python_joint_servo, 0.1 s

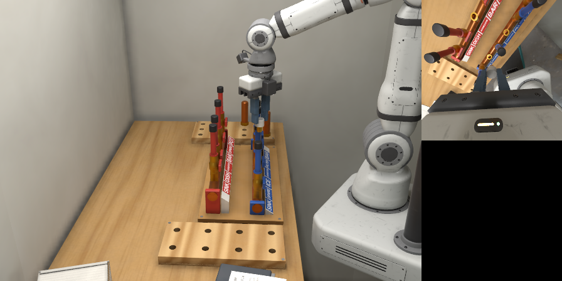R joints -25 -8 124 -1 64 43, 362 138 255, 0 -1 -100, -30 -95 1, 23. Torso joints 473. Base. Camera -246 1136 749, 55 -71 -43, -80 -61 -2
arm.servo_j([-0.434, -0.138, 2.158, -0.011, 1.122, 0.747])
arm.gripper.move(0.023)
torso.move(0.473)
base.move(0.000, 0.000, 0.000)

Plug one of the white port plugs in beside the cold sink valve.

arm.servo_j([-0.466, -0.077, 2.255, -0.004, 0.964, 0.778])
arm.gripper.move(0.015)
